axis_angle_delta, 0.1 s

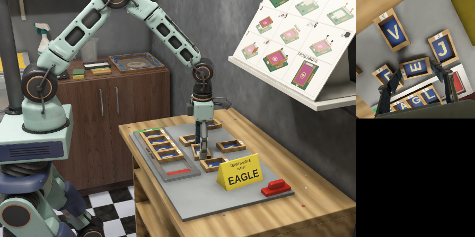R 538 -39 38, 0 1 -100, -5 -100 -1, 90. Camera 256 -1281 723, 15 90 -41, 99 -16 0

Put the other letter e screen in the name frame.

position: 0.0 0.0 -0.1; gripper: 8.4
